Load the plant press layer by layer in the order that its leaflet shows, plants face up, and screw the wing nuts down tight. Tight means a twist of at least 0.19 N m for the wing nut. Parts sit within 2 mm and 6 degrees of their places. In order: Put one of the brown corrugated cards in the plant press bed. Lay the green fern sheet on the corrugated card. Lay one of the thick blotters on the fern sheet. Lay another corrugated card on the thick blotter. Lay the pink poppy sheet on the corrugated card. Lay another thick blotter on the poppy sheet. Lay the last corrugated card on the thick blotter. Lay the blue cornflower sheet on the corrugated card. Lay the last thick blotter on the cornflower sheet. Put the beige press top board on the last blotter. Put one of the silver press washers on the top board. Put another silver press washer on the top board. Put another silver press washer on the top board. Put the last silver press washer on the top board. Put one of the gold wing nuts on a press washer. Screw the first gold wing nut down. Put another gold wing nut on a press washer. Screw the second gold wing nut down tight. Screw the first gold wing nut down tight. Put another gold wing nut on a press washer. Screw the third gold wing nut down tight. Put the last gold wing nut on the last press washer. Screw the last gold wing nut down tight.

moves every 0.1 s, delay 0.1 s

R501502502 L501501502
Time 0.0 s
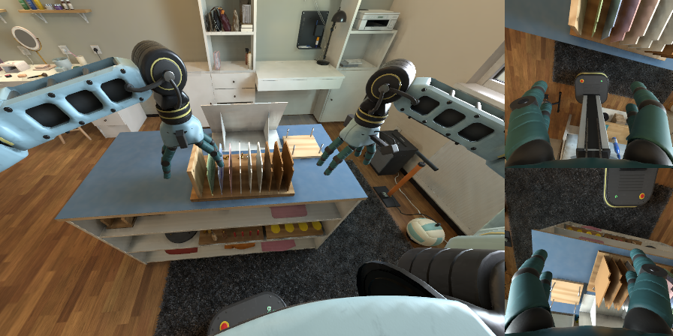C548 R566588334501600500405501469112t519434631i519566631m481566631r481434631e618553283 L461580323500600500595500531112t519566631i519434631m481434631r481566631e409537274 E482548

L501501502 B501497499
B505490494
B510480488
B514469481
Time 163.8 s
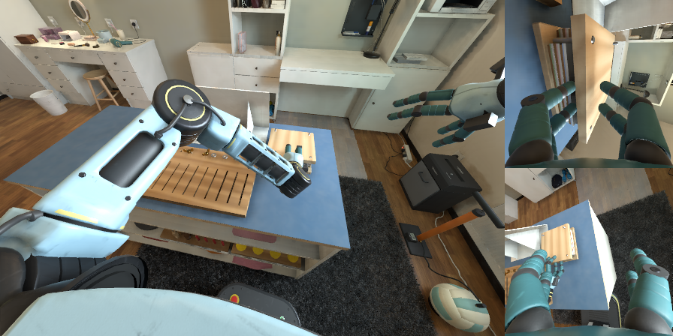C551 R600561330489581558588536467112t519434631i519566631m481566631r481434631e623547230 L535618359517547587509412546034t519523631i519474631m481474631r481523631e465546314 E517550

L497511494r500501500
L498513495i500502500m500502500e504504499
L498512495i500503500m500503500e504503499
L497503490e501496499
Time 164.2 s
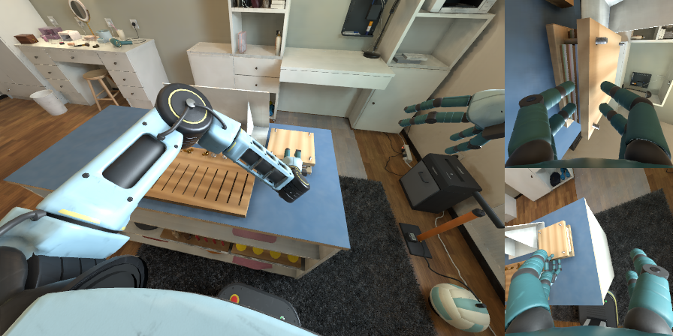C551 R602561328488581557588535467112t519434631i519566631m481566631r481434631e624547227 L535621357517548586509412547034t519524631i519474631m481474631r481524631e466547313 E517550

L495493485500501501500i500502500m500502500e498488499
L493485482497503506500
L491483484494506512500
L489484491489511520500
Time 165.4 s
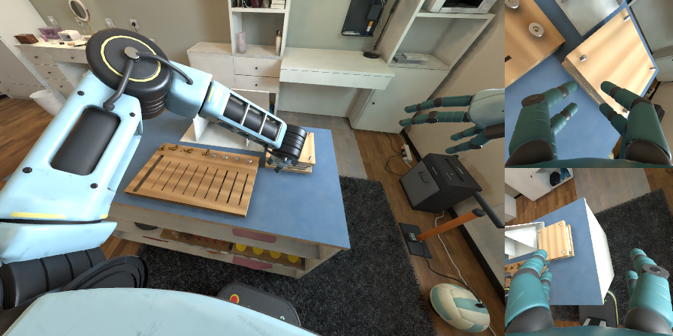C551 R602561328488582557588535467112t519434631i519566631m481566631r481434631e624547227 L524611353509588547584468544032t519524631i519476631m481476631r481524631e454529312 E517550

L486491504478533519500
L486492504478534517500
L486492504477535515500
L487493504478535512500
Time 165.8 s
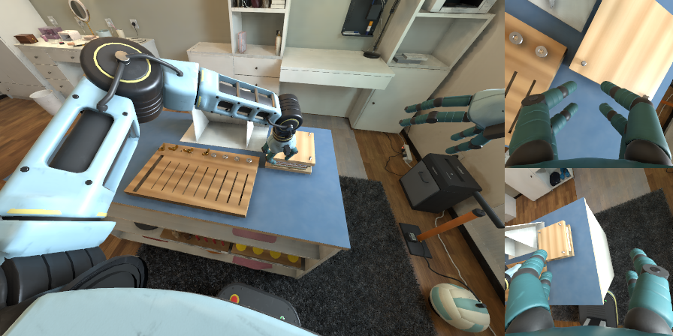C551 R603561328488582557588535467112t519434631i519566631m481566631r481434631e624547227 L521609354504597524598491519032t519524631i519476631m481476631r481524631e450533314 E517550

L488493504479533509500
L490494503483526506500
L492496502487519504500
L495498500493511502500
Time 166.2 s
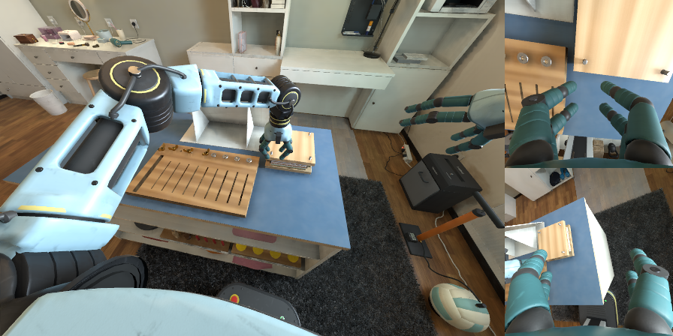C551 R603561328488582557588535467112t519434631i519566631m481566631r481434631e624547227 L518606355500600503599500488032t519524631i519476631m481476631r481524631e452538315 E517550

hold
hold
hold
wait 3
R499500500 L499501500
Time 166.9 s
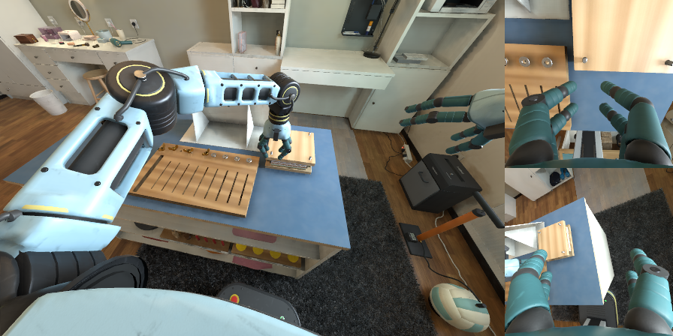C551 R603561328488582557588535467112t519434631i519566631m481566631r481434631e624547227 L517606355499600500599501483032t519524631i519476631m481476631r481524631e453539315 E517550

hold
hold
R498501500
L498501499
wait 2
B503497499
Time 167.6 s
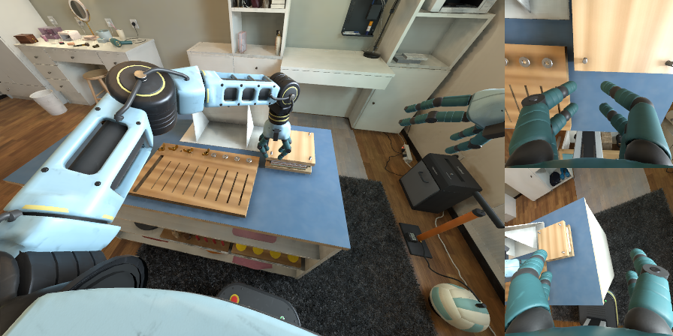C551 R602561328488582557588535467112t519434631i519566631m481566631r481434631e624547228 L517607355499600500599501483032t519524631i519476631m481476631r481524631e453539315 E517550

R499500499 B512489496
B524478492
B530472490
B528474491
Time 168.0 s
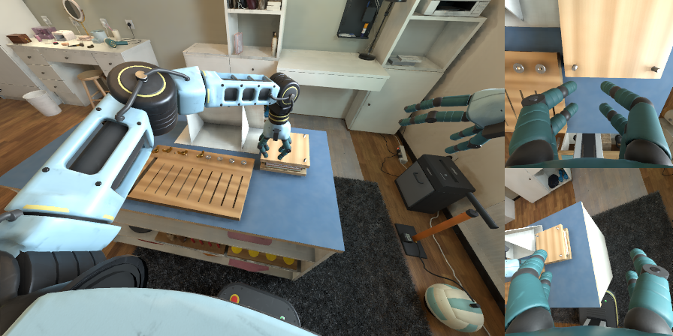C551 R603561329489582557588535467112t519434631i519566631m481566631r481434631e625547229 L518607356500600500599500483032t519524631i519476631m481476631r481524631e454540316 E517550

B519483494
hold
hold
hold
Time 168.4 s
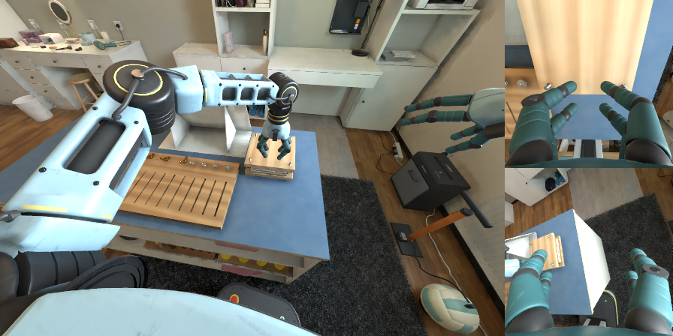C551 R602561328488581557588535467112t519434631i519566631m481566631r481434631e623547227 L516606355499600500599501483032t519524631i519476631m481476631r481524631e451539315 E517550

hold
hold
hold
hold
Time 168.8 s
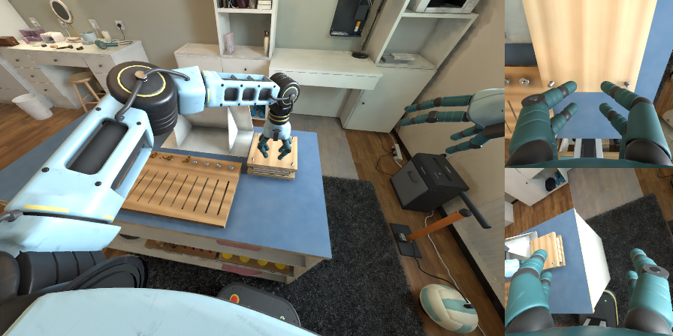C551 R603562328488582557587536467112t519434631i519566631m481566631r481434631e623547227 L517607355499600500599501483032t519524631i519476631m481476631r481524631e452539315 E517550

hold
hold
hold
hold
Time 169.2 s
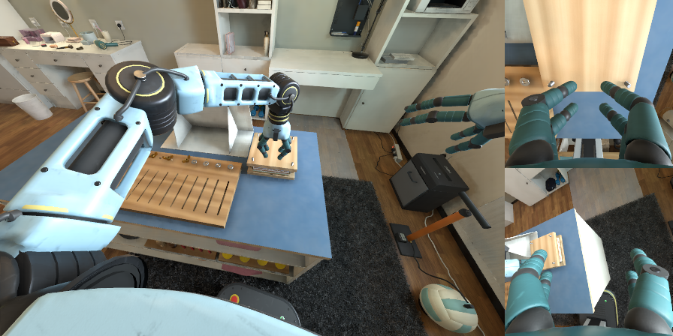C551 R603561328488582557588535467112t519434631i519566631m481566631r481434631e624547228 L517606355499600500599501483032t519524631i519476631m481476631r481524631e453539315 E517550

hold
hold
Lt500504501i500497501m500496501r500504501
Lt500522503i500478503m500478503r500522503
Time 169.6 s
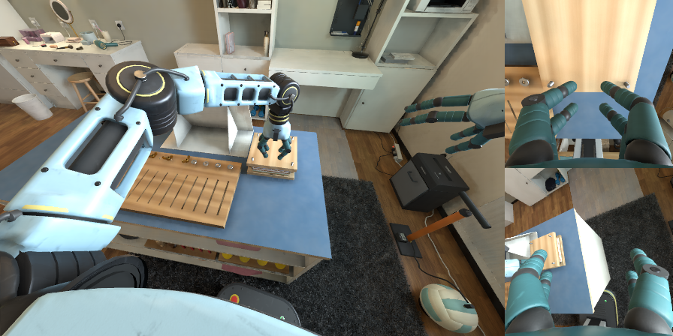C551 R603561328488582557588535467112t519434631i519566631m481566631r481434631e624547228 L517607355499600500599501483033t519525631i519475631m481475631r481525631e453539315 E517550

Lt500546497i500453497m500453497r500548496
Lt500556486i500440484m500440484r500559485
Lt500545481i500450479m500450479r500550479
Lt500527483
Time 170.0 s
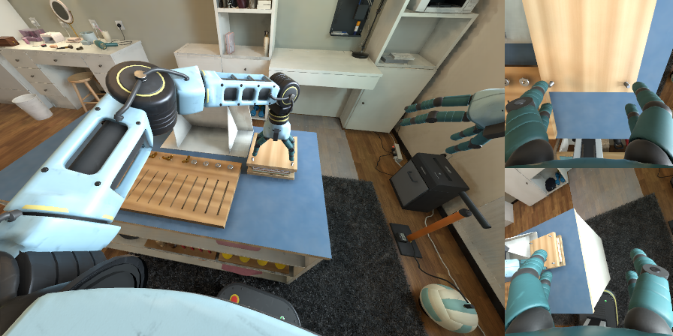C551 R603561328488582557588535467112t519434631i519566631m481566631r481434631e624547228 L517607355499600500599501483112t519587619i519414619m481413619r481586620e453539315 E517550

Lt500512491
hold
hold
L499503499t500487509i500513509m500513508r500488508
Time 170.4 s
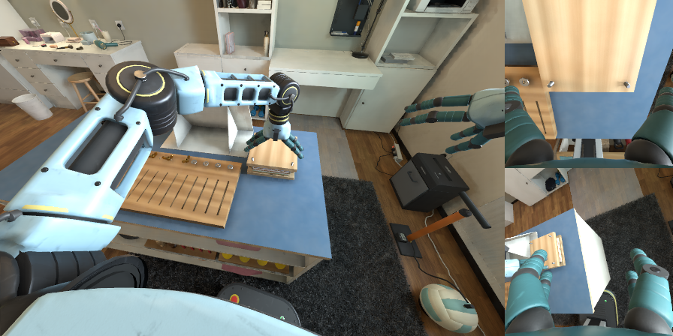C551 R603561328488582557588535467112t519434631i519566631m481566631r481434631e624547228 L517607355499600500599501483112t519594613i519407614m481406614r481594614e453539315 E517550

L499505499t500487509r500487508
L498510498t500487508i500513508m500512508r500488507
L498513498t500490505i500510506m500510506r500489506
L497516497500500499500t500495503i500509505m500511506r500491505
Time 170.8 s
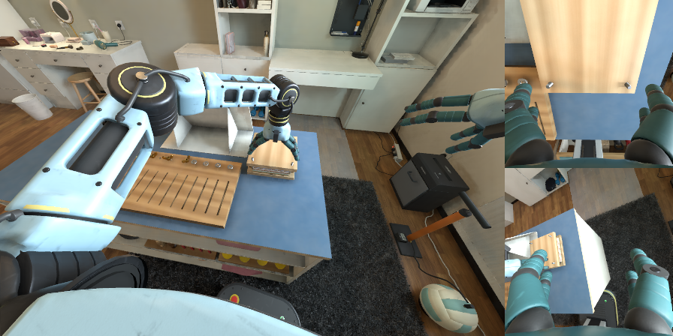C551 R603561328488582557588535467112t519434631i519566631m481566631r481434631e624547228 L517609355499600500599501483112t519577624i519422624m481422624r481578623e453540316 E517550

L498517497t500496503i500505503m500505503r500496503
L498514498t500492504i500515506m500515506r500487506
L498511498t500478507i500535509m500534509r500467509
Lt500501500i500497499m500497499r500501500
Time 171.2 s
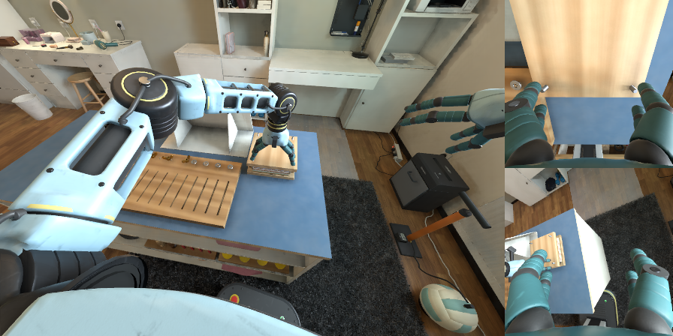C551 R603561328488582557588535467112t519434631i519566631m481566631r481434631e624547228 L517614354500600500599500483103t519563630i519443632m481443632r481558632e452542316 E517550

Lt500508497r500511496
hold
Li500492496
hold
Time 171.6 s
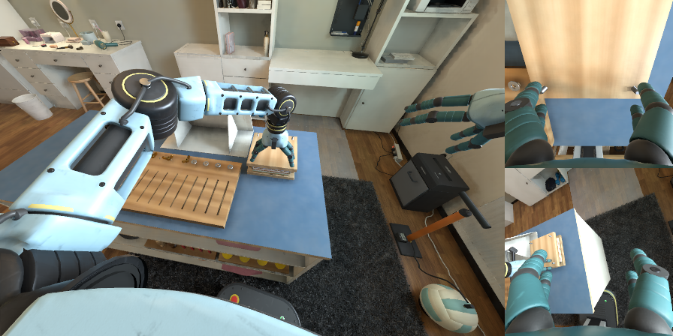C551 R603561328488582557588535467112t519434631i519566631m481566631r481434631e624547228 L517614354500600500599500483112t519575626i519425626m481425626r481575626e452542316 E517550

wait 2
L499503500
L499505500
L499510500
L499513499
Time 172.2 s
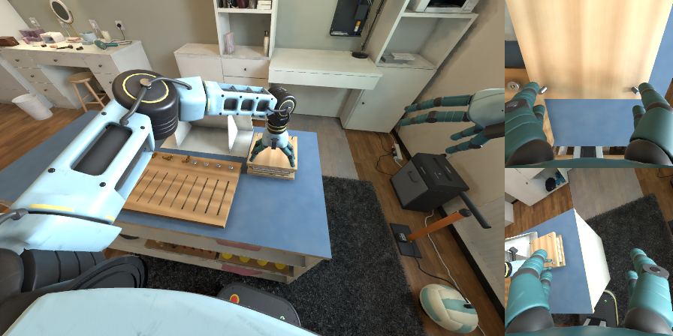C551 R603561328488582557588535467112t519434631i519566631m481566631r481434631e624547228 L517615355500600500599500483112t519575626i519425626m481425626r481575626e452543316 E517550

L498512497
L498509494
L497505489
L496503483
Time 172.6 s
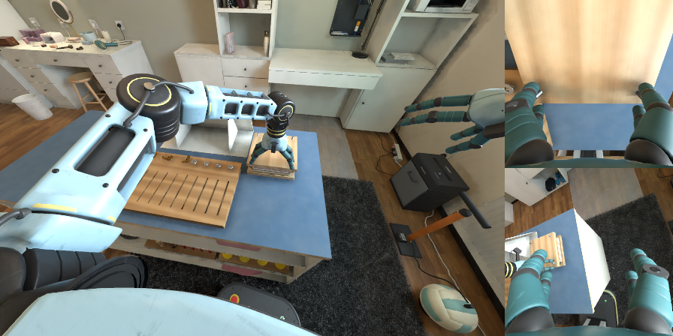C551 R603561328488582557588535467112t519434631i519566631m481566631r481434631e624547228 L516618354500600500599500483112t519575626i519425626m481425626r481575626e452544316 E517550

L495501474
L494501465
L493501458t498500500
L492501456t498501500
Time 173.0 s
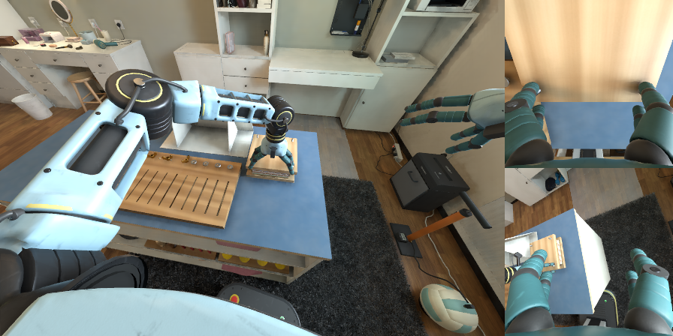C551 R602561328488582557588535467112t519434631i519566631m481566631r481434631e624547227 L515619346500600501599500483112t520574626i519425626m481425626r481575626e447541316 E517550

L492501455t497501500
L492501455499500500500e488486497
L492501455
L492501455i500499500
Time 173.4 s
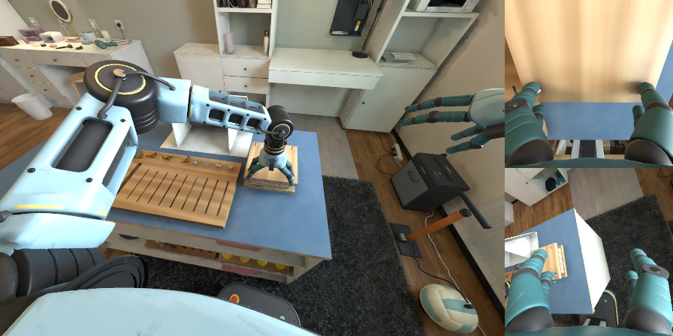C551 R603561328488582557588535467112t519434631i519566631m481566631r481434631e624547227 L514619333500600501599500484112t519575626i519425626m481425626r481575626e443537315 E517550

L492500455t498500499
L492500455
L492501455
L492501457
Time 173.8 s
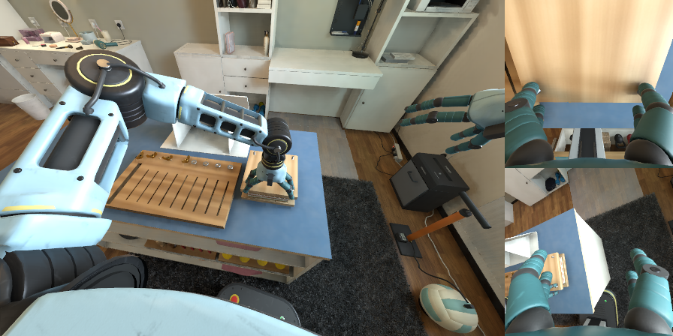C551 R603562328488582557588535467112t519434631i519566631m481566631r481434631e624547227 L512619320500600501599500484112t518575626i519425626m481425626r481575626e441534314 E517550

L492501461
L493500468
L495495478t499501500
L497489486
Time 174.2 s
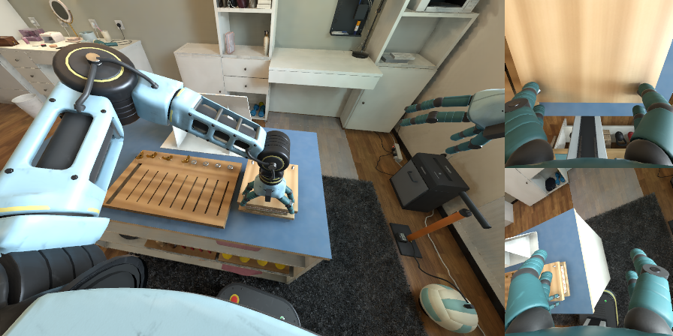C551 R603561328488582557588535467112t519434631i519566631m481566631r481434631e624547227 L510618309500600501599500483112t518575626i519425626m481425626r481575626e440533314 E517550

L498481493
L499476495
L499478497e495486494
L499484499t501500500e497489495
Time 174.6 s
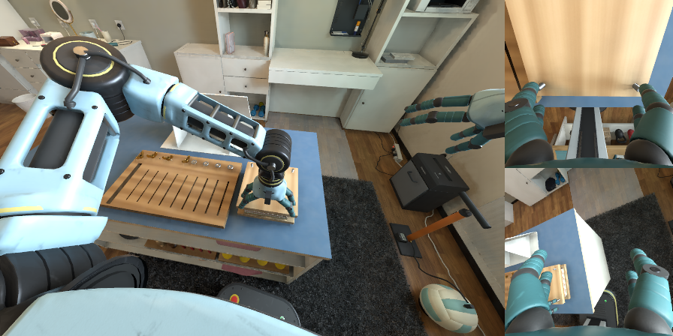C551 R603561328488582557588535467112t519434631i519566631m481566631r481434631e624547228 L510613308500600500599500483112t517575626i519425626m481425626r481575626e438530313 E517550

L499491500
hold
hold
hold
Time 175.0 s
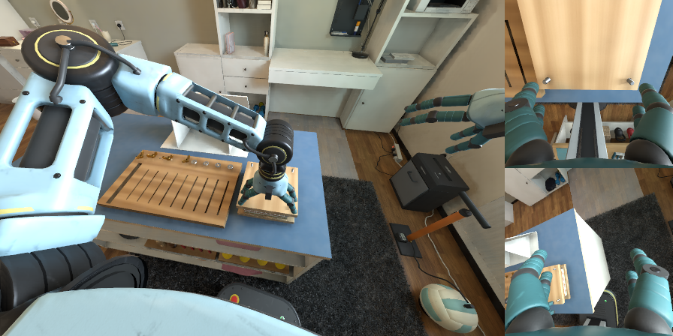C551 R603561328488582557588535467112t519434631i519566631m481566631r481434631e624547228 L510609308500600500599500483112t518575626i519425626m481425626r481575626e438528312 E517550

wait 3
Lt500499500i500501500
Lt500497502i500503502m500502502r500498502
Lt500494503i500506503m500506503r500494503
Lt500492504i500508504m500508504r500492504
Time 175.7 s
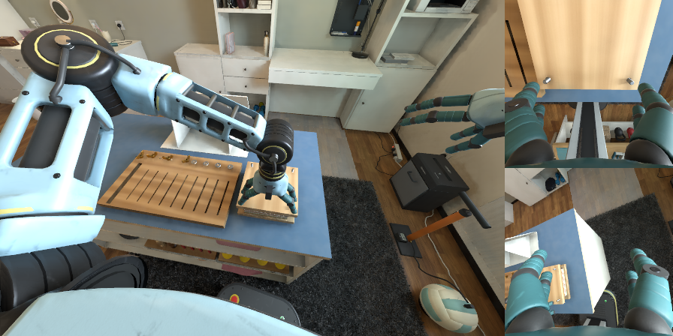C551 R603561328488582557588535467112t519434631i519566631m481566631r481434631e624547228 L510609308500600500599500483112t518571628i519429628m481428628r481572628e438528312 E517550

Lt500494504i500507504m500507504r500493504
hold
Lr500498501
hold
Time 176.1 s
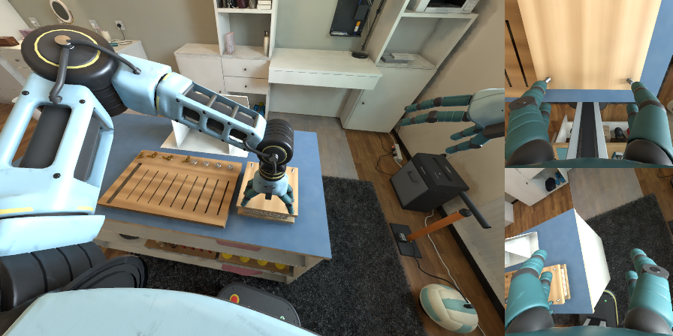C551 R603561328488582557588535467112t519434631i519566631m481566631r481434631e624547228 L510609308500600500599500483112t518566631i519434631m481434631r481566631e438528312 E517550

hold
L496501503t500488500i500512500m500512500r500488500
L493500508501501499500
L488500516502503498500t500490499i500511499m500510499r500489499
L483499523503505497500t500490499i500510499m500510499r500489499
